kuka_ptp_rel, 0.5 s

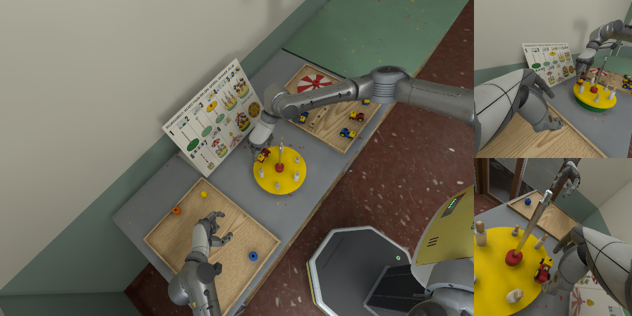R joints 57 29 -55 85 83 -64 -34, 657 7 123, -1 1 -100, 3 100 1, 48, tips 11 6 134, 16 93 135, 7 48 77, -11 45 69. L joints 18 70 -26 106 115 -41 -8, 568 314 173, -15 -64 -75, -89 41 -18, 31, tips 13 -18 134, 17 -84 135, 7 -47 80, -11 -44 71. Torso joints 822. Base. Camera 340 355 1013, 38 -27 -89, -75 -65 -13

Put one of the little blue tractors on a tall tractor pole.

R: PTP_REL {A1 0.28, A2 0.23, A3 0.16, A4 0.43, A5 0.17, A6 -0.41, A7 0.23}
R: GRIP(46.1)
R: SET_thumb({thumb_x 0.1, thumb_y 1.4, thumb_z 0.0})
R: SET_middle({middle_x 0.0, middle_y -1.1, middle_z 1.3})
R: SET_ring({ring_x -0.8, ring_y -1.3, ring_z 1.5})
L: GRIP(31.5)
